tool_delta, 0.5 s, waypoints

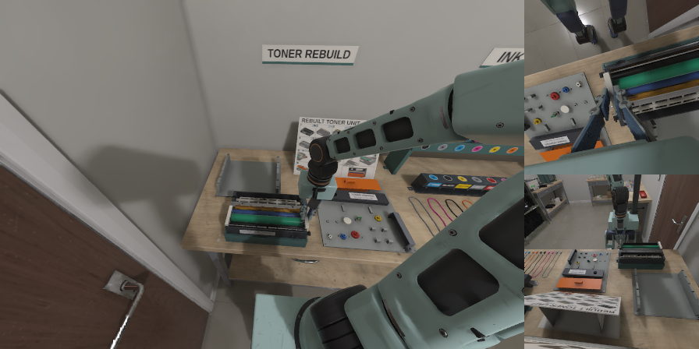R 157 532 338, 0 100 0, -100 0 8, 11. Base. Camera 1561, 0 70 71, 100 0 0

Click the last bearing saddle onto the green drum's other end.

R500499513500499500489 B500500500
